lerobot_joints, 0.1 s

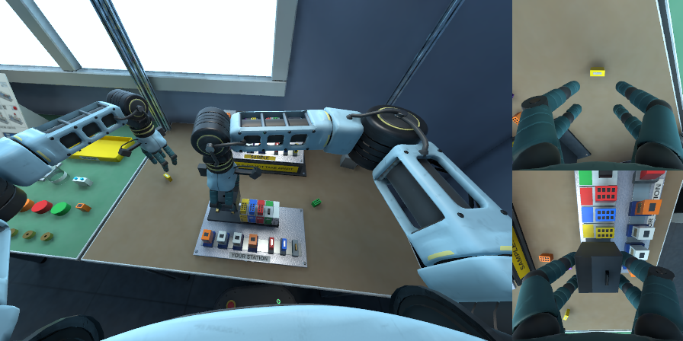R joints 90 9 -89 98 -90 91 100, 378 57 132, -1 0 -100, -98 17 1, 47, tips 19 -30 130, 19 33 131, -19 32 131, -19 -31 131. L joints 86 47 -91 75 -92 86 81, 560 297 88, 0 0 -100, 62 79 0, 46, tips 19 31 131, 19 -31 131, -19 -31 131, -19 31 131. Torso joints 658. Base. Camera 130 -4 551, 62 -5 -78, -7 -100 0
{"right_j1.pos": 90.0, "right_j2.pos": 8.5, "right_j3.pos": -88.6, "right_j4.pos": 98.1, "right_j5.pos": -89.6, "right_j6.pos": 91.2, "right_j7.pos": 99.5, "right_grip.pos": 42, "right_thumb_x.pos": 18.7, "right_thumb_y.pos": -30.5, "right_thumb_z.pos": 130.3, "right_index_x.pos": 18.6, "right_index_y.pos": 32.8, "right_index_z.pos": 131.4, "right_middle_x.pos": -18.6, "right_middle_y.pos": 32.5, "right_middle_z.pos": 131.3, "right_ring_x.pos": -18.6, "right_ring_y.pos": -30.9, "right_ring_z.pos": 131.0, "left_j1.pos": 86.3, "left_j2.pos": 46.7, "left_j3.pos": -90.6, "left_j4.pos": 75.3, "left_j5.pos": -91.7, "left_j6.pos": 86.2, "left_j7.pos": 80.7, "left_grip.pos": 41, "left_thumb_x.pos": 18.8, "left_thumb_y.pos": 31.3, "left_thumb_z.pos": 130.7, "left_index_x.pos": 18.6, "left_index_y.pos": -31.1, "left_index_z.pos": 131.1, "left_middle_x.pos": -18.6, "left_middle_y.pos": -31.2, "left_middle_z.pos": 131.0, "left_ring_x.pos": -18.6, "left_ring_y.pos": 31.0, "left_ring_z.pos": 130.8, "t1.pos": 657.5, "forward.pos": 0.0, "left.pos": 0.0, "turn_left.pos": 0.0}

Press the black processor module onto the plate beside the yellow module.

{"right_j1.pos": 89.7, "right_j2.pos": 9.2, "right_j3.pos": -88.4, "right_j4.pos": 99.0, "right_j5.pos": -89.9, "right_j6.pos": 90.4, "right_j7.pos": 99.2, "right_grip.pos": 29, "right_thumb_x.pos": 18.6, "right_thumb_y.pos": -5.4, "right_thumb_z.pos": 122.3, "right_index_x.pos": 18.6, "right_index_y.pos": -8.2, "right_index_z.pos": 113.8, "right_middle_x.pos": -18.6, "right_middle_y.pos": -8.5, "right_middle_z.pos": 113.7, "right_ring_x.pos": -18.6, "right_ring_y.pos": 8.2, "right_ring_z.pos": 114.4, "left_j1.pos": 86.3, "left_j2.pos": 46.7, "left_j3.pos": -90.6, "left_j4.pos": 75.3, "left_j5.pos": -91.7, "left_j6.pos": 86.2, "left_j7.pos": 80.8, "left_grip.pos": 42, "left_thumb_x.pos": 18.8, "left_thumb_y.pos": 31.2, "left_thumb_z.pos": 130.7, "left_index_x.pos": 18.6, "left_index_y.pos": -31.7, "left_index_z.pos": 130.5, "left_middle_x.pos": -18.6, "left_middle_y.pos": -30.6, "left_middle_z.pos": 131.2, "left_ring_x.pos": -18.6, "left_ring_y.pos": 30.6, "left_ring_z.pos": 130.9, "t1.pos": 657.6, "forward.pos": 0.2, "left.pos": 0.1, "turn_left.pos": 0.0}
